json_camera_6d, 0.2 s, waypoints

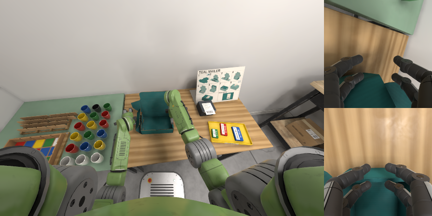R 91 83 808, 13 57 81, 5 81 -58, 25, tips 18 -20 147, 18 21 147, -18 20 146, -18 -21 146. L -234 61 811, -16 -11 98, -25 -96 -15, 54, tips 19 35 146, 18 -35 147, -18 -35 147, -18 35 146. Base. Head 0 54. Camera 801, 0 -58 -81
{"right": {"position": [0.091, 0.083, 0.808], "rotation": [0.990, -0.120, -0.075, 0.055, 0.811, -0.582], "gripper": 0.025, "thumb": [0.018, -0.020, 0.147], "index": [0.018, 0.021, 0.147], "middle": [-0.018, 0.020, 0.146], "ring": [-0.018, -0.021, 0.146]}, "left": {"position": [-0.234, 0.061, 0.811], "rotation": [-0.954, 0.272, -0.122, -0.253, -0.956, -0.150], "gripper": 0.054, "thumb": [0.019, 0.035, 0.146], "index": [0.018, -0.035, 0.147], "middle": [-0.018, -0.035, 0.147], "ring": [-0.018, 0.035, 0.146]}, "base": [0.000, 0.000, 0.000], "head": [0.002, 0.949]}

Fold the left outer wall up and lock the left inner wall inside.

{"right": {"position": [0.092, 0.089, 0.815], "rotation": [0.990, -0.118, -0.082, 0.049, 0.812, -0.581], "gripper": 0.026, "thumb": [0.018, -0.020, 0.147], "index": [0.018, 0.021, 0.147], "middle": [-0.018, 0.017, 0.148], "ring": [-0.018, -0.027, 0.149]}, "left": {"position": [-0.213, 0.050, 0.806], "rotation": [-0.977, 0.191, -0.091, -0.160, -0.948, -0.274], "gripper": 0.053, "thumb": [0.019, 0.034, 0.146], "index": [0.018, -0.035, 0.146], "middle": [-0.018, -0.035, 0.146], "ring": [-0.018, 0.035, 0.146]}, "base": [0.000, 0.000, 0.001], "head": [0.016, 0.948]}
